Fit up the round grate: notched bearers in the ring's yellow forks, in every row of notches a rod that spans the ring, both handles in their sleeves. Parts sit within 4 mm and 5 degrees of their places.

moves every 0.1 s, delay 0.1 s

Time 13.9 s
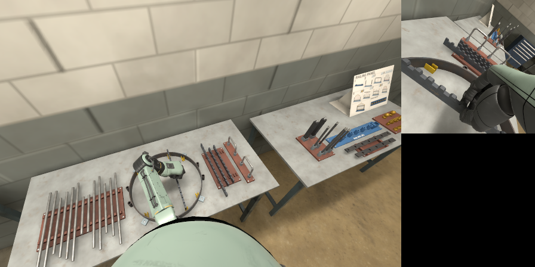C549 R463721366501600500593499538003t519546648i530568649m508568650r486552568e479659276 E497549

hold
R498499500499499498500i499491497m499490495
R497499500499499496500
R497501500
R499504500
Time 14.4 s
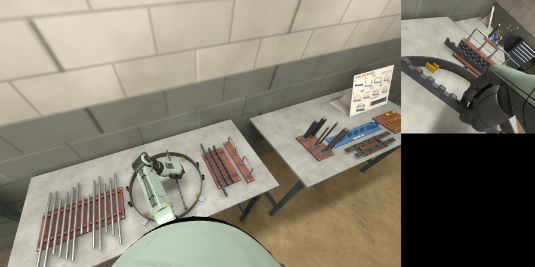C549 R462721367503600499592497539003t519546648i531568650m508568650r486552568e478659277 E497549

R501506499
R501507500
R501508500
R501506500
R502503500
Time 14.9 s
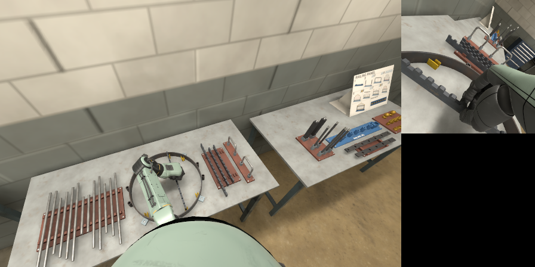C549 R462726367504600499592497539003t520546648i531568650m508567650r486552568e477658278 E497549

R504501501
R505501501
R504502501t501518494
R500501501
R499503500
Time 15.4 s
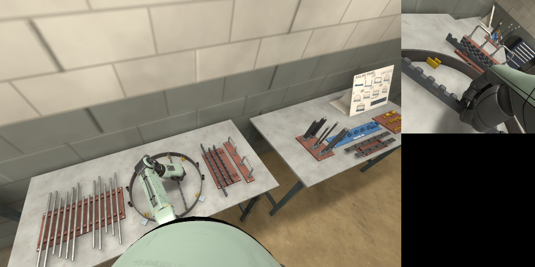C549 R464728367503600499592497539003t519546648i531567650m508567650r486552568e478658278 E497549

R499504499
R499504499
R499503500
R499502500
hold
